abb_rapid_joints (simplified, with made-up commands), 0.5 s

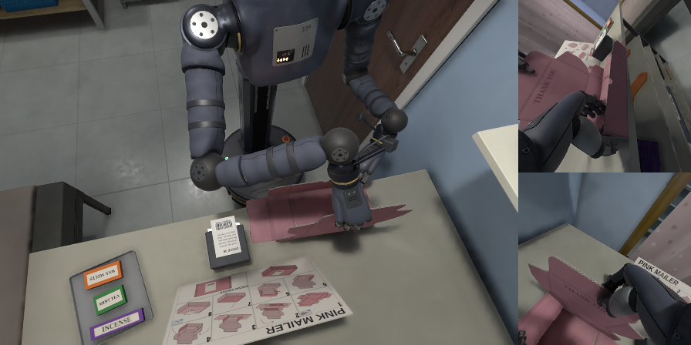R joints 63 19 -55 105 34 -97 71, 572 -19 1084, 5 21 -98, 99 -11 2, 0, tips 16 40 124, 21 53 125, 6 51 124, -12 50 121, -27 51 109. L joints -2 17 -6 120 48 -75 -61, 443 139 887, 36 -5 -93, -28 95 -16, 62, tips 15 -9 124, 21 -86 125, 4 -85 125, -13 -85 122, -28 -88 109. Torso joints 759. Base. Camera 634 -320 1739, -35 17 -92, 36 93 4
T_ROB_R: MoveAbsJ [63.0,19.2,-55.2,105.1,33.6,-97.2,71.5], v10, fine, tool0;
T_ROB_R: g_MoveTo 0.0;
T_ROB_R: Set_thumb [15.6,40.0,123.7];
T_ROB_R: Set_index [21.4,52.7,124.9];
T_ROB_R: Set_middle [5.5,51.3,124.3];
T_ROB_R: Set_ring [-12.3,50.1,121.0];
T_ROB_R: Set_little [-26.7,50.7,108.6];
T_ROB_L: MoveAbsJ [-2.2,17.2,-5.8,120.3,48.1,-74.8,-61.2], v10, fine, tool0;
T_ROB_L: g_MoveTo 61.9;
T_ROB_L: Set_thumb [14.5,-8.8,124.3];
T_ROB_L: Set_index [21.1,-86.2,125.3];
T_ROB_L: Set_middle [3.8,-85.2,124.9];
T_ROB_L: Set_ring [-12.5,-85.5,121.8];
T_ROB_L: Set_little [-27.7,-88.4,109.4];
Set_torso [759.0];
Set_base [0.0,0.0,0.0];

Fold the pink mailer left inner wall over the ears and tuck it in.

T_ROB_R: MoveAbsJ [62.9,19.2,-55.3,104.9,33.5,-97.0,71.5], v10, fine, tool0;
T_ROB_R: Set_thumb [17.2,68.6,109.8];
T_ROB_R: Set_index [20.2,42.3,121.0];
T_ROB_R: Set_middle [4.9,42.4,120.1];
T_ROB_R: Set_ring [-11.9,47.0,119.8];
T_ROB_R: Set_little [-26.9,49.9,108.6];
T_ROB_L: MoveAbsJ [10.0,21.8,-9.1,106.5,65.2,-85.3,-71.5], v150, fine, tool0;
T_ROB_L: g_MoveTo 62.5;
T_ROB_L: Set_thumb [15.5,-9.8,124.3];
T_ROB_L: Set_index [21.4,-87.5,125.3];
T_ROB_L: Set_middle [3.7,-86.4,124.9];
T_ROB_L: Set_little [-27.6,-88.6,109.4];
